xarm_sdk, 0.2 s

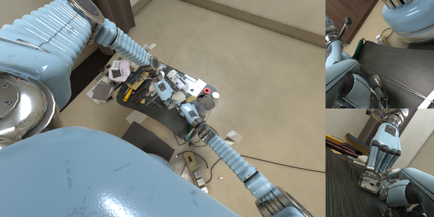R 534 64 272, 4 24 -97, 60 77 21, 0, tips 34 119 86, 32 166 127, 6 63 69, -9 58 62, -21 58 56. L 542 181 292, 22 18 -96, 40 88 26, 0, tips 17 -75 126, 17 -104 127, 7 -68 81, -9 -63 72, -21 -61 63. Camera 276 29 925, 31 19 -93, 52 -86 0
right.set_servo_cartesian([534.3, 63.7, 272.0, 167.6, -6.5, 143.5])
right.set_gripper_position(0)
right.move_thumb(34.2, 119.3, 85.6)
right.move_index(32.0, 166.4, 127.1)
right.move_middle(5.9, 62.7, 68.7)
right.move_ring(-9.2, 58.0, 62.3)
right.move_little(-21.1, 57.8, 56.4)
left.set_servo_cartesian([542.4, 180.7, 291.7, 165.0, 7.3, 153.7])
left.set_gripper_position(0)
left.move_thumb(17.5, -75.0, 126.0)
left.move_index(16.6, -104.4, 127.4)
left.move_middle(6.5, -68.1, 81.3)
left.move_ring(-9.3, -63.0, 71.8)
left.move_little(-20.6, -60.6, 63.0)

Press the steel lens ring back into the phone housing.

right.set_servo_cartesian([531.7, 57.4, 256.1, 171.8, -5.8, 142.6])
right.move_thumb(34.0, 119.1, 86.2)
right.move_index(28.2, 147.5, 136.5)
right.move_middle(5.9, 62.7, 68.5)
right.move_ring(-9.6, 57.9, 63.2)
right.move_little(-20.4, 57.9, 56.0)
left.set_servo_cartesian([541.8, 183.8, 290.3, 165.2, 7.2, 153.8])
left.set_gripper_position(4)
left.move_thumb(16.0, -74.9, 125.9)
left.move_index(15.8, -103.3, 127.3)
left.move_middle(6.6, -68.7, 82.0)
left.move_ring(-9.9, -63.2, 71.9)
left.move_little(-19.8, -60.6, 63.0)
